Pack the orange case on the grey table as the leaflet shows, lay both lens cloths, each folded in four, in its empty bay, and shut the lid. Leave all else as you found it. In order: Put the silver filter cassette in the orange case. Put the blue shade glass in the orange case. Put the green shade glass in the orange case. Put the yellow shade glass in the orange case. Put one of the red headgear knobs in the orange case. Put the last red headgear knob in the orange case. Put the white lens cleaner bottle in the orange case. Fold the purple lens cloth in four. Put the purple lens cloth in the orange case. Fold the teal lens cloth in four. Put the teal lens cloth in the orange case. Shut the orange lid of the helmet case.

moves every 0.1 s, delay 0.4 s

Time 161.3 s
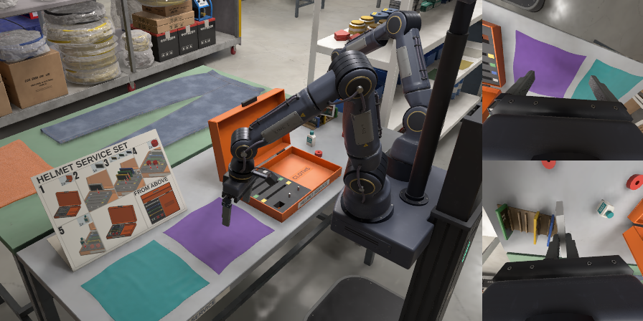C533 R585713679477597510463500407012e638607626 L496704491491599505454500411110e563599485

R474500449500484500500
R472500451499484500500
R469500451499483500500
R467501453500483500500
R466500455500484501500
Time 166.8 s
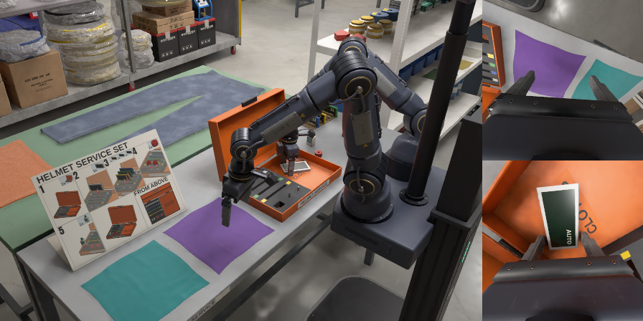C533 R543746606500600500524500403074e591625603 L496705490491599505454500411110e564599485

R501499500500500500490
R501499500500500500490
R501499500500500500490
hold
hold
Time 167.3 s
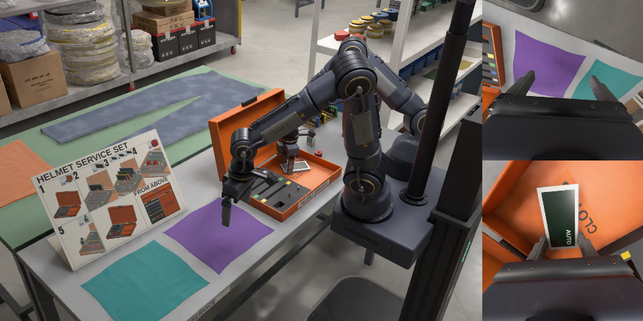C533 R543745606500600500524500403059e591625603 L496705490491599505454500411110e564599485

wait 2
R501486500 L508495509502500500492
R502472500 L516490520505501499474
R502457499499501501500 L525487532508502498500
R503449499497503501500 L531486542511502498460
R504453499493507501500 L533485546512502498460
R505464499489511502500 L534485547512502497460
R505476499487513503500 L534485548512502497473
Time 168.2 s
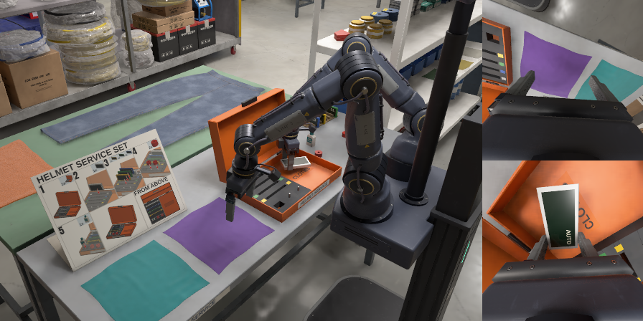C533 R544738606500600500524500403059e594621602 L499702496492599510453505412110e567598484

R505485499488512503500 L534485547512502497478
R504491498490510503500 L534485545512502497500
R504493498490509502500 L534485546513502497495
R505492498489511503500 L534484547513502497500
R505491499488513503500 L533484546512502497500
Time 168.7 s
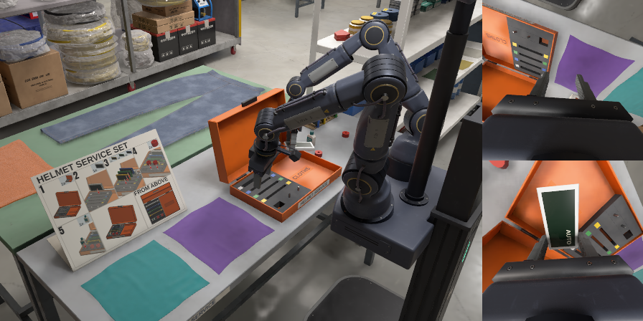C533 R545718606494599484508485401059e608611608 L516695521497595530451525417046e579598477

R505490499487514503500 L534484547513502497500
R505490498486513503500 L534484547513502497500
R505490499486513504500 L533484545512502498500
R505490499486514504500 L533484546512502498500
R505491499488512503500 L531489544511502497500
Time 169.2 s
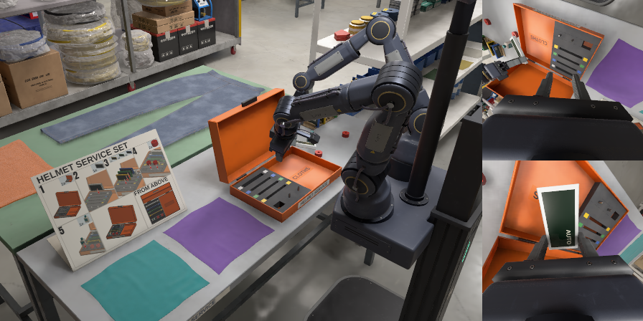C533 R547714605485593466488465407059e616610615 L534687546503586550449545426039e585600471

R503491499489511503500 L526496541510501498500
R503492499490510503500 L519506537507501498500
R504492499490510502500 L512514531504501499500
R504491500489511503500 L506517524
R504490499488512503500e514500507 L504517519
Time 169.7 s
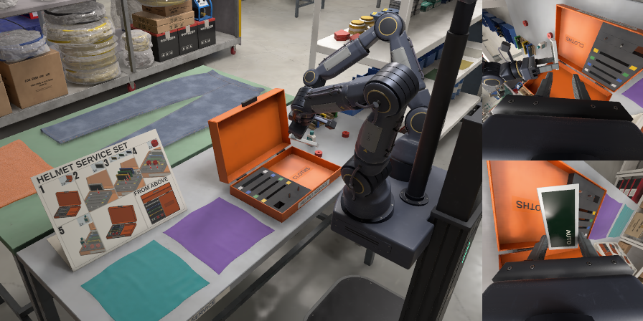C533 R549710604469581451471443423059e625610623 L550680570508574566449561439039e581600470

R504491500489511503500 L502511511
R503493499491509502500
R502496499495505501500
hold
hold
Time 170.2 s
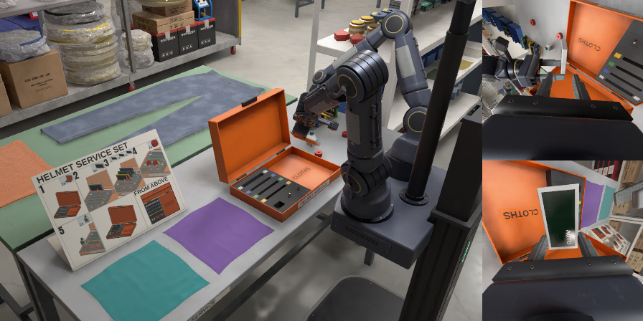C533 R550705604454569443460427444059e633611628 L555688584510571570450564442039e568598483

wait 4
R501499499
R501499498
hold
hold
hold
L503506508
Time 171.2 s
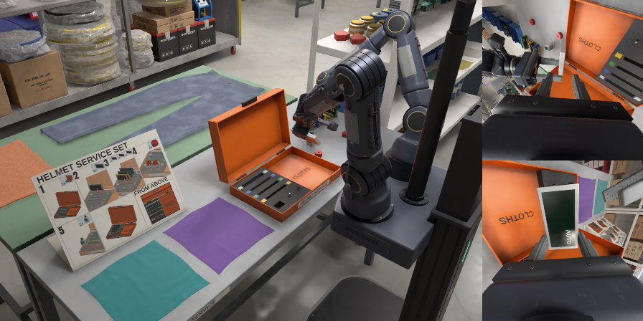C533 R551704604450565442457424451059e635611630 L555688584510571570450564442039e567598485

L504513517
L504519522
L504521523
L504519519
L503514514
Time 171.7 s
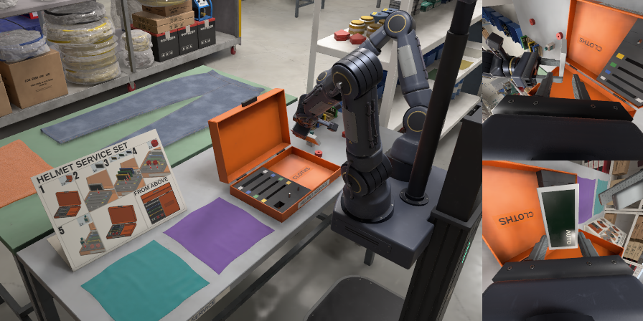C533 R551704604450565443457424451059e635611629 L555690587510571570450564442039e566598487

L502507507
hold
hold
L501499500501500500461
hold
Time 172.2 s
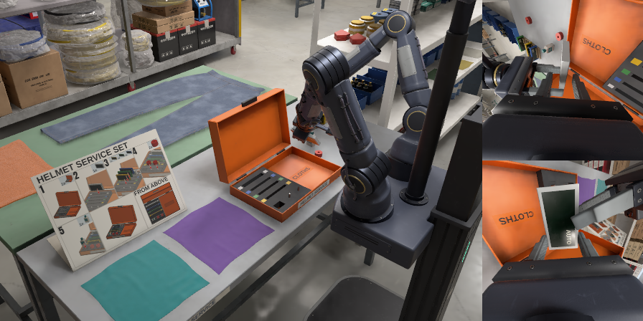C533 R551704604450565442457424451059e635611629 L557700597510571570450564442039e551601501

hold
L501499499
hold
hold
hold
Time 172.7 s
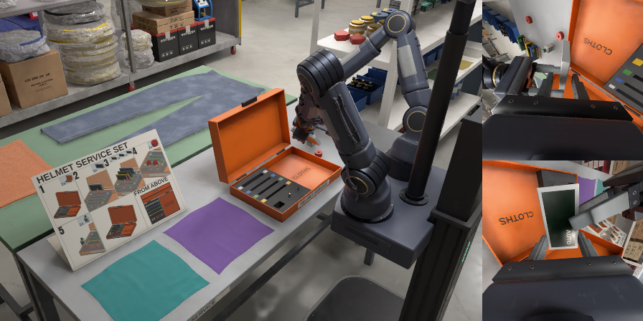C533 R551704604450565442457424451059e635611629 L556700597510570570450565442029e548603501

hold
hold
hold
L502499499
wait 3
R500500500500500500517
hold
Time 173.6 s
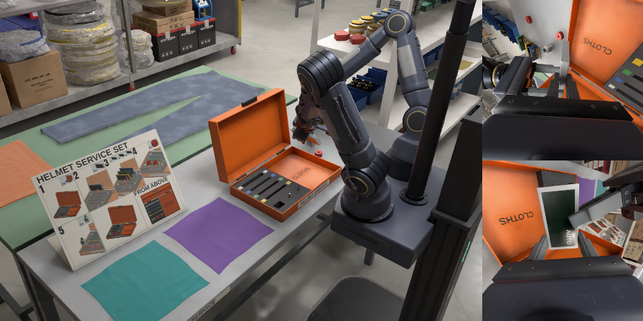C533 R551704604450564442458424451059e635611629 L557700597509570570450564442012e548603501

hold
hold
hold
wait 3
R504495503
R510488509
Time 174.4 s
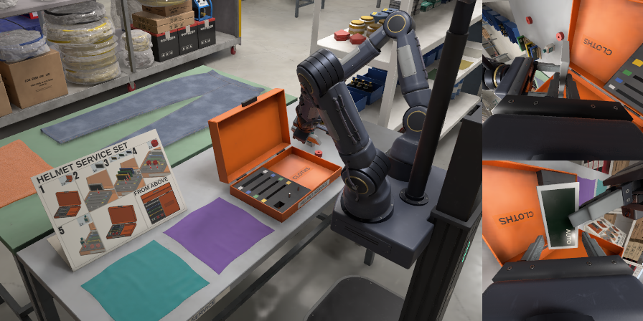C533 R551704604450564442458424451076e635611630 L557700597510570570450565443012e548603501

R517481516
R523477522501501499500
R530481523504502497500
R539490520508503493500
R544500516511505490500
R544506514512506488500
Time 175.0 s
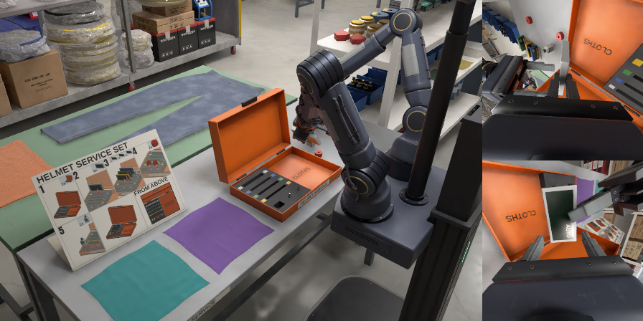C533 R556698609450565442457424451076e640608628 L557700597510570570450565443012e548603501

R544509513512505488500
R545509514513505488500
R545509513513506488500
R545509513513506487500
R545508513513506487500
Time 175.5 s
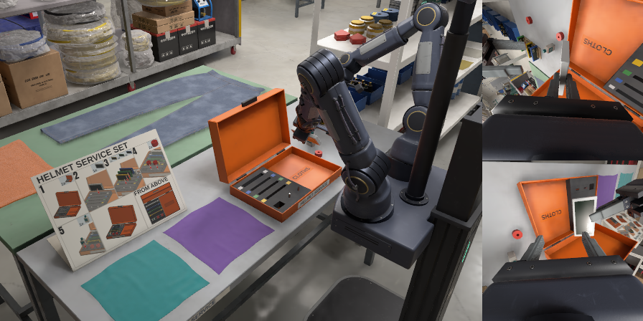C533 R579697620458582461441443443076e658600615 L557700597510570570450565443012e547603501

R545508513513505487500
R546508513513505487500
R545507513513506488500
R543506513513506488500
R537505510511504490500
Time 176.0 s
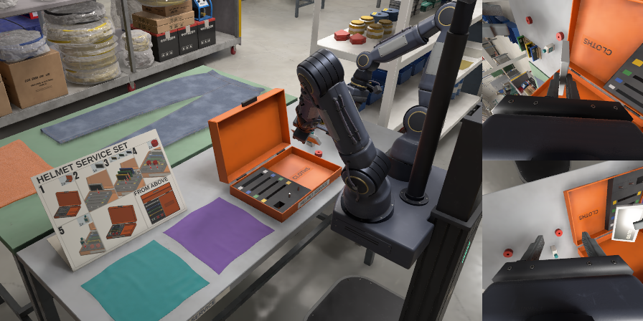C533 R601701627473595484426469440076e668598606 L557700597510570570450565443012e547603501

R526504507508503493500
R512501503
hold
R501500500500500499500
R501500499
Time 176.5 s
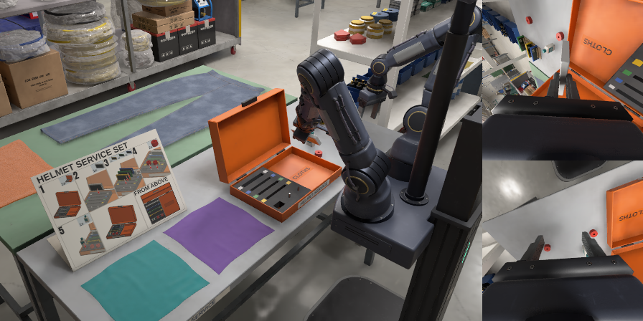C533 R623705635493599508417498444076e679598597 L557700597510570570450565443012e547603501

hold
L499498499500502501500e510495503
L495497498500505503500e517492505
L491498496500509505500
L486501494500513507500
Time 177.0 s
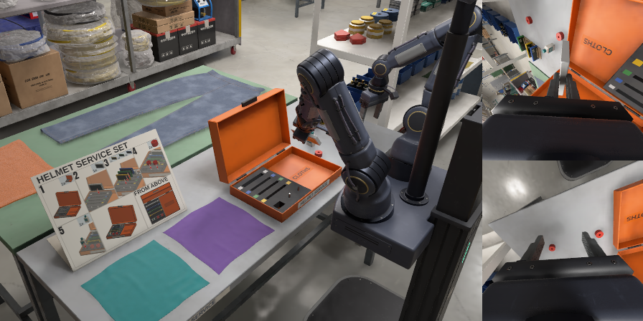C533 R624705635494599508417500444076e679598597 L557700597510570570450564442012e547603501

L484504493500515508500
L483505492499516508500
L482505492499516509500
L483505493499516509500
L484505493500516509500
